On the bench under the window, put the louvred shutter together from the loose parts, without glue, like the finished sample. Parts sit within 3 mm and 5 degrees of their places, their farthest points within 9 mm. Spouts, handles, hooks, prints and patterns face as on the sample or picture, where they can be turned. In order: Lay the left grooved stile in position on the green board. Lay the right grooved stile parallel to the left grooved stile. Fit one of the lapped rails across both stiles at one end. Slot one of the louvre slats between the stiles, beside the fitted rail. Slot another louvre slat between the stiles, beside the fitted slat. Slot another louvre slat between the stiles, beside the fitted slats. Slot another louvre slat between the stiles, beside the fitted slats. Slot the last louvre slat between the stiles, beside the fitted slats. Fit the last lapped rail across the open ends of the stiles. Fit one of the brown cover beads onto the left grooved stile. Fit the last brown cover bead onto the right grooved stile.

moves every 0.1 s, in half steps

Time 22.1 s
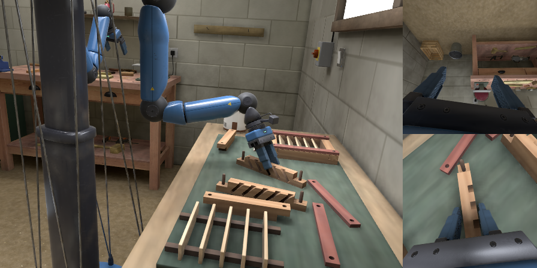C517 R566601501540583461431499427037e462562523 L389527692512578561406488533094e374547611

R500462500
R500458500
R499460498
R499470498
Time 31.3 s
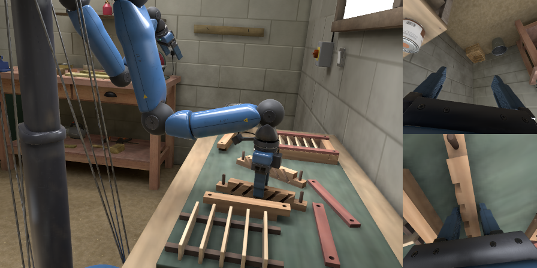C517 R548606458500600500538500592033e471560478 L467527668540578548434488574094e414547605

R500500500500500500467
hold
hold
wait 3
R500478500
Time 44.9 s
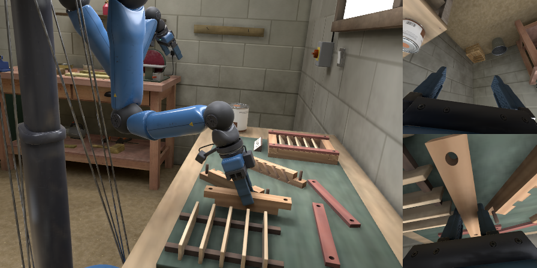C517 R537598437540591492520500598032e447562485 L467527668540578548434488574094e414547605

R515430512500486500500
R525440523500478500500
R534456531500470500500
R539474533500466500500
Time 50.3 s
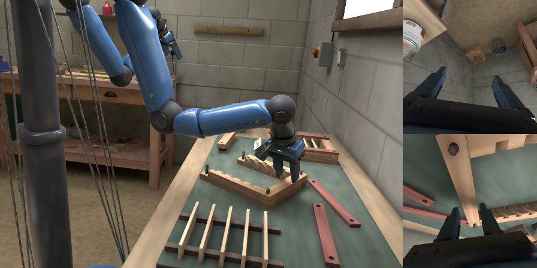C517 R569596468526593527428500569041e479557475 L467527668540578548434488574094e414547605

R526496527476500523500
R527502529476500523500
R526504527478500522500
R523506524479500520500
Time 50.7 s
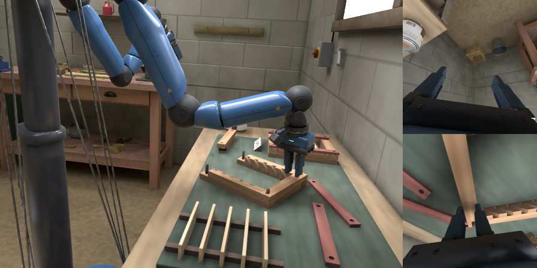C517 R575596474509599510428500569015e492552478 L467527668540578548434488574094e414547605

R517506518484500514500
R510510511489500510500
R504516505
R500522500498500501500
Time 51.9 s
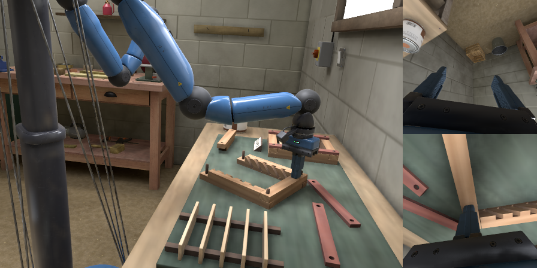C517 R578600477501600500428501569000e499548481 L465527667541578548434489574094e414547605

R503522503
R500512500
R500498500
R499486503
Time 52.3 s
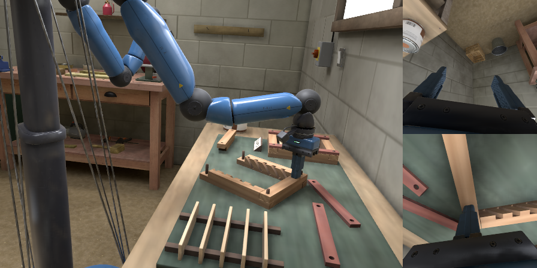C517 R578600477500600500428500569000e498549481 L467527668540578548434488574094e414547605

R498484501
hold
hold
hold
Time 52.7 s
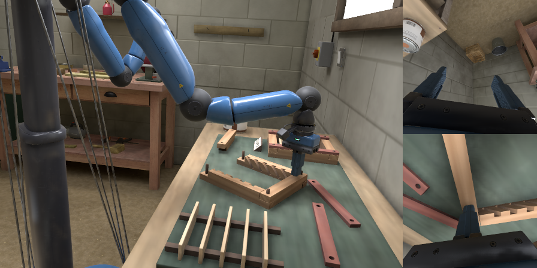C517 R578598477501600500428500569000e498549481 L467527668540578548434488574094e414547605

R502490499
R502480499
R500476500
R500480500
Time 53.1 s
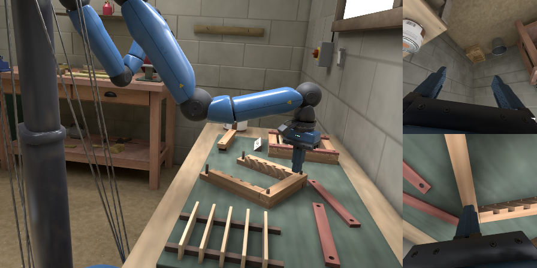C517 R578595477501600500428500569000e498548481 L467527668540578548434488574094e414547605

R500486500
hold
hold
hold
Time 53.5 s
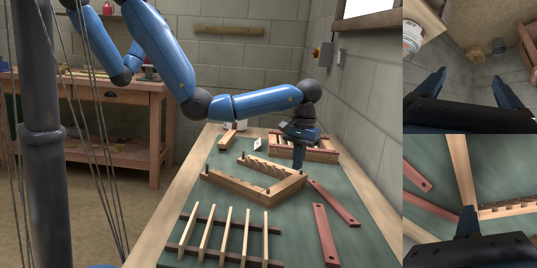C517 R578593477501600500428500569000e499548481 L467527668540578548434488574094e414547605

hold
hold
B500499496
B499498487
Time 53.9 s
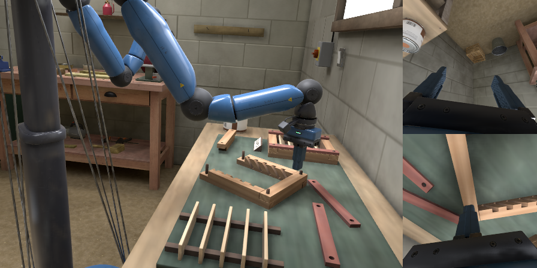C517 R578593476501600500428500569000e499548480 L468527668541578548435488575094e415547605

B497496473
B495495459
B494493447
B494492438
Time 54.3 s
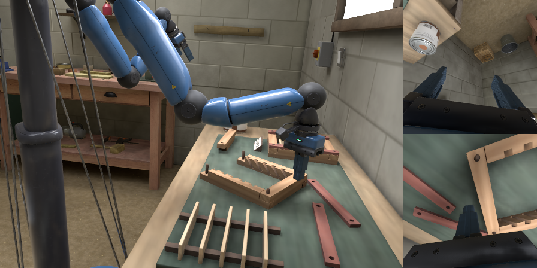C517 R572593453501600500437501577000e494548466 L485527656546578542444489582094e425547600

R499500496 B494491432
B493491429
B493491430
B493491434
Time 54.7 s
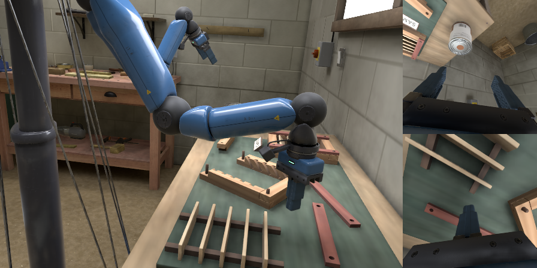C517 R556593412501600500455500589000e482548442 L515527629554578532463488592094e444547587

B494492439
B494493447
B496495460
B497496473
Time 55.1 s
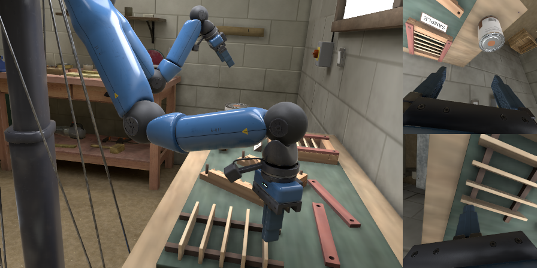C517 R537593384501600500470500595000e470548426 L532527604558578523478488597094e455547575

B499498487
hold
hold
hold
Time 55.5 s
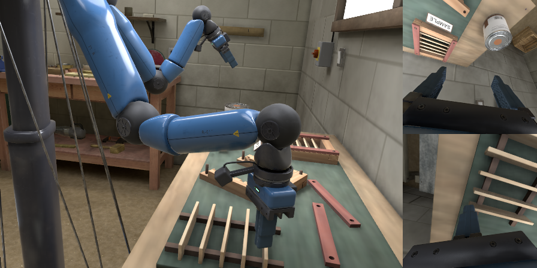C517 R534593381501600500472500596000e468548423 L534527601559578521480488597094e457547573

hold
hold
R507496515 L502506480499500503500
R515490537 L509516463497498505500
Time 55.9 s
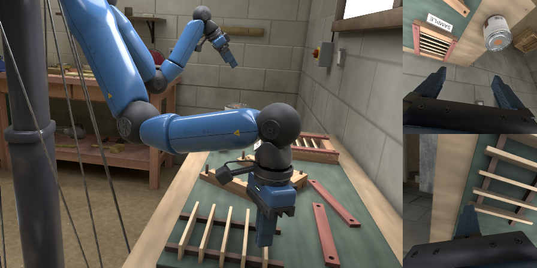C517 R535592382501600500472500596000e468548424 L534528600558578521481489597094e457547573

R525492561 L513536445497496510500
R535498579 L517552431494496513460
R542502591 L518562422492496515460
R543502595 L519564418493496517460
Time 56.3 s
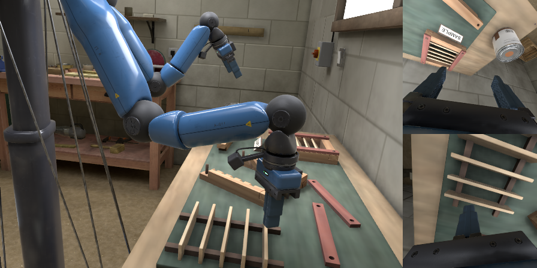C517 R542592398501600499472501596000e470549431 L537538585550584519478491597090e456549565

R541502596 L518566416492498520460
R540504594 L516564416492498520460
R541504596 L516564416493496517460
R543502597 L518564416493496517460
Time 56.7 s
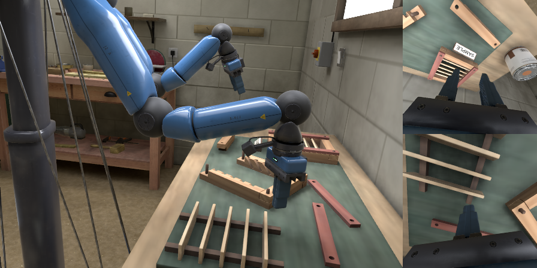C517 R551593420500600499472501596000e475548438 L542553566537592516477492597036e457549557

R543504597 L518564416491498518464
R541504596 L518564416491498516500
R541502596 L519564418492498515500
R543502595 L516564416492498515500
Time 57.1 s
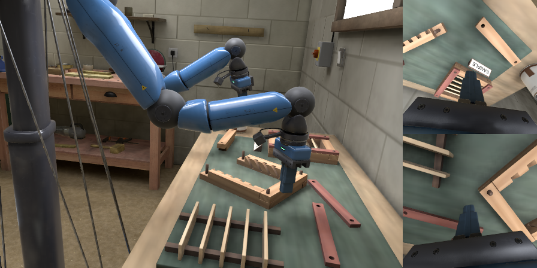C517 R561594441500600499472501596000e481544447 L546568548524596511476495597000e460547550

R540504594 L517562414491498516500
R540504592 L518564416491496516500
R538504586 L517562418491496516500
R535504577 L517560420491498516500
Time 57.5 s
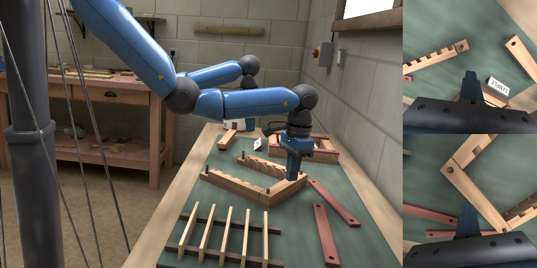C517 R570595462500600499472501596000e490536455 L549582529511599506473497596000e467541543

R526508559 L517556425492500513500
R518508540 L514550434493498511500
R507504521503500501500 L511542450494498508500
L507530466496500506500
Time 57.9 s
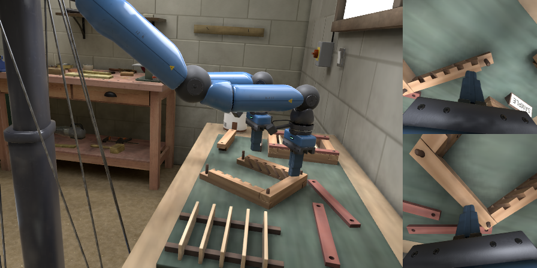C517 R574596472500600500472500596000e496530460 L552594514501600501472499596000e475531537

L503514484
L501502496
hold
hold
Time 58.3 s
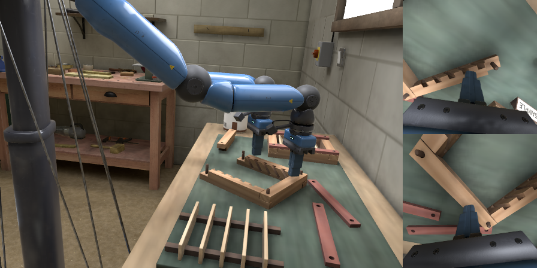C517 R574596471500600501472499596000e496530460 L553596512500600500472500596000e477529535

R500500500
hold
R501504502 L501504502
R502510506 L500510506
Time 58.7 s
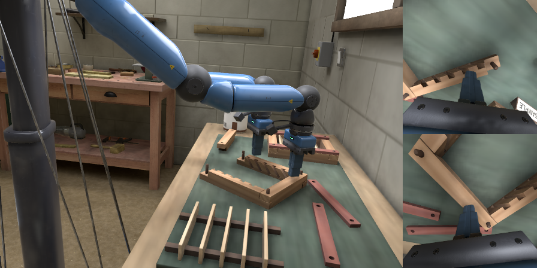C517 R574597472500600501472499596000e496530460 L553597512500600500472500596000e477529536

R501514508500498500500 L499514509500498500500
R501516510 L499516509
R501518510 L501518508
R503518508 L503518508
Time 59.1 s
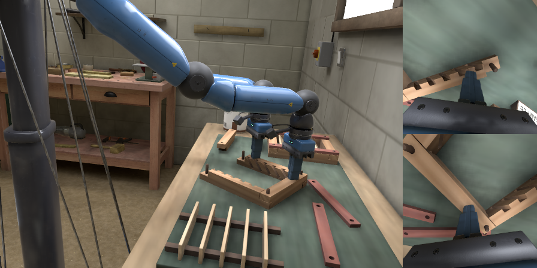C517 R575600473500600500472499596000e497528461 L553600514500600500472500596000e477529536

R504520505 L504520507
R507528508 L507528508
R508530510 L510530509
R507530508
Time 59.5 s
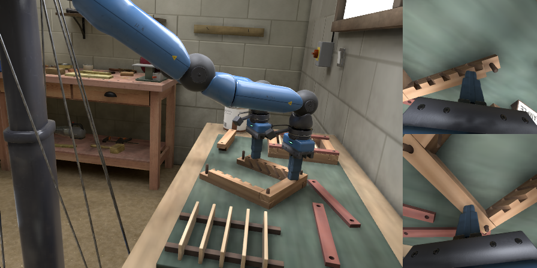C517 R575600474501600500472500596000e500523462 L553600514502600500472500596000e479527536

hold
hold
L506528506
hold
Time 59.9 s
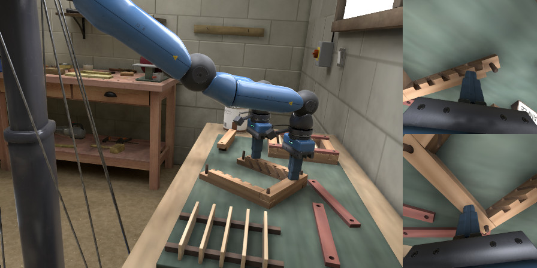C517 R575600474500600500472500596000e500524462 L553600515501600500472500596000e480526536

R504524505 L504524505
R500514500 L500514500
R497502499 L497502499
R497488499 L497488499
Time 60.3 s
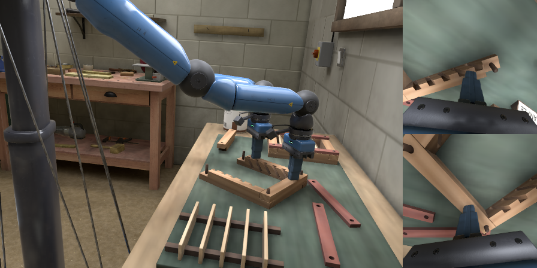C517 R575600474500600500472500596000e498528461 L553600515500600500472500596000e477529537

R497482499 L497482499
hold
hold
hold
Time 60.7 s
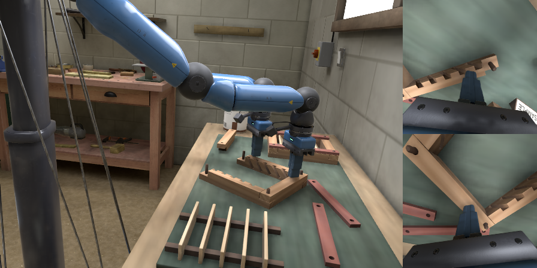C517 R575598474500600501471499596000e497529461 L553598514500600500472500596000e477530537

R500500500
L503500501
hold
hold
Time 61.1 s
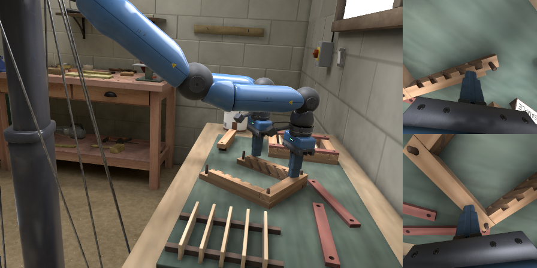C517 R575598473500600501471499596000e497529461 L553598514500600500472500596000e477530536

hold
R496498501 L498498501
L498498501
hold
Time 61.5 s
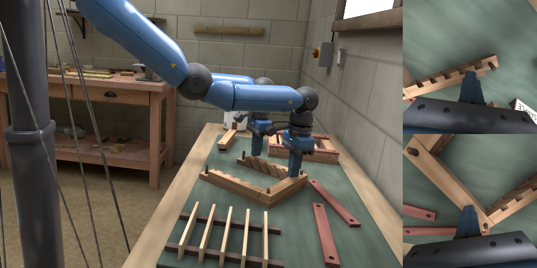C517 R574598474500600501471499596000e496529461 L553598514500600500472500596000e477530537

hold
R491490499 L500490500500504500500
R476480498 L501480497499510498500
R449484492 L503480495501520496500
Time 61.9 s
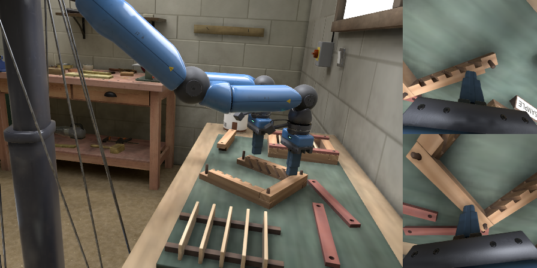C517 R572596473500600501471499596000e493532461 L553596514501600500475500597000e476530537

R424492488 L504488494503530495540
R409496487 L506494494502534493540
R404498486 L506496492500536494540
R404502484 L506498492500536494540
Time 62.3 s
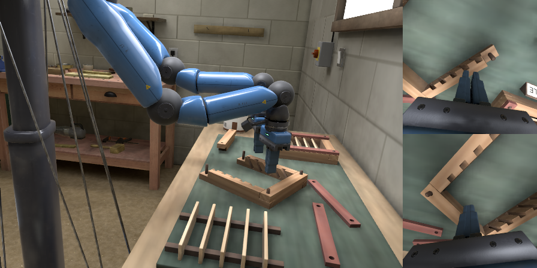C517 R554594471500600501471499596000e476548458 L555594513505600500500500600015e475531536

R406504485 L508498493499536492530
R413504487 L508498493499536492500
R422504488 L508496491497536492500
R440506491 L507496489498536494500
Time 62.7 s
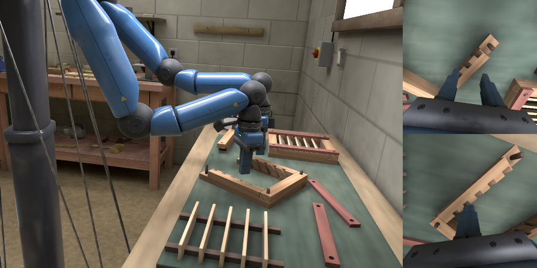C517 R535595468500600501471499596000e458557455 L557593511511599497528500596045e474533536

R459508493 L508498491498536494500
R480506496 L508498491497536492500
L506500492496536493500
L508500491496534495500
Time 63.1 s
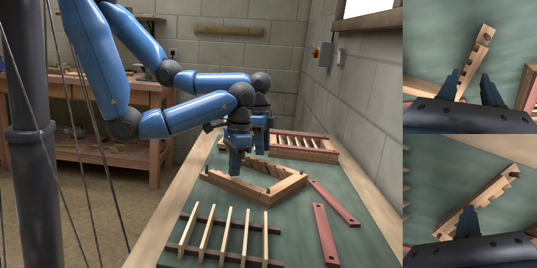C517 R529596467500600501471499596000e453558454 L558593509514599491554500584045e473534537

L506500494496530495500
L504504494497522497500
R500500500 L503506495499516498500
L501502497499508498500
